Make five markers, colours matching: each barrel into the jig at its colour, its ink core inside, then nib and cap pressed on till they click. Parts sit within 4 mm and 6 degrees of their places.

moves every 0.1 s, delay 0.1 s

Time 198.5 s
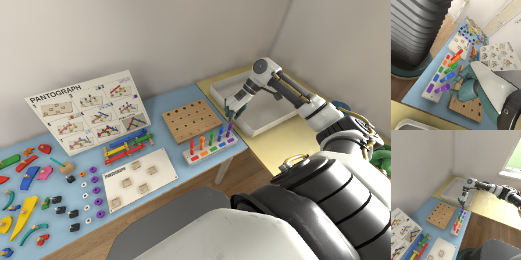C555 R544629358500600500411500454007t515530625i516560628m507544568r490541561l478541554e599581301 E471554

R515463517m500500502r500500502l500500502
R515475518m500500503
R511487515r500500502l500500502
R507494509r500500502
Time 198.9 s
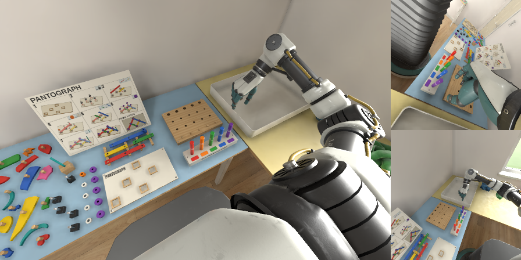C555 R551614366499600500411499454033t515514625i515579626m507544574r490541564l478539558e598575306 E471554

R503496504l501500501
R501498501
hold
Rl500500501
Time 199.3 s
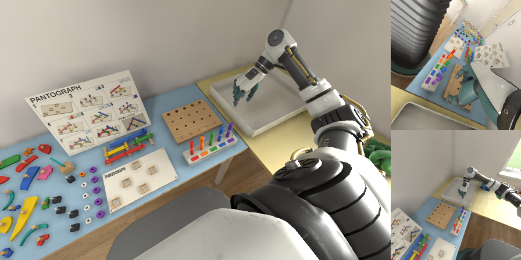C555 R552613368499600500411499454033t515514625i515579626m507544575r490541566l479539559e596577308 E471554

hold
hold
hold
hold
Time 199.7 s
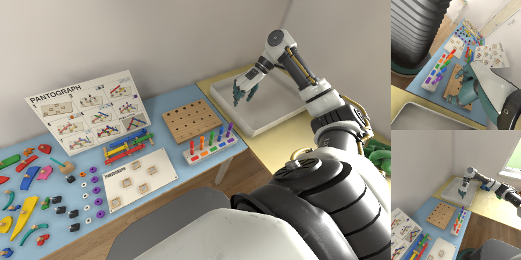C555 R552613368499600500411499454033t515514625i515579626m507544575r490541566l479539560e595577308 E471554

hold
hold
hold
hold
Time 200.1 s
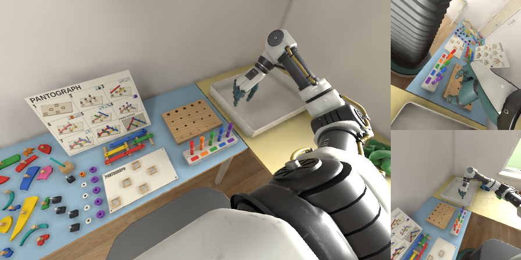C555 R552613368499600500411500454033t515514625i515579626m507544575r490541566l479539560e596577308 E471554

done
